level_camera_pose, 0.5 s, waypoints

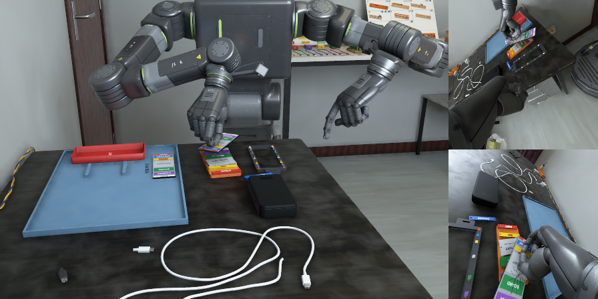R -29 373 1024, 1 100 -1, -40 -1 -91, 0, tips 17 39 107, 20 51 107, 7 45 63, -10 42 56, -22 42 51. L 296 339 1022, 11 99 2, 97 -11 23, 0, tips 33 -77 94, 28 -109 121, 6 -41 64, -10 -37 59, -22 -37 55. Base. Camera 1161, 0 35 94, 100 1 0
R493593506501600499460499409000t500500500i500500500m500500500r500500500l500500500 L574585505511599502597489523000t500500500i500500500m500500500r500500500l500500500 B500500500

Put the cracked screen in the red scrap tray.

R455593510500600500417500445000t502514491i502487491l501500500 Lr500500501
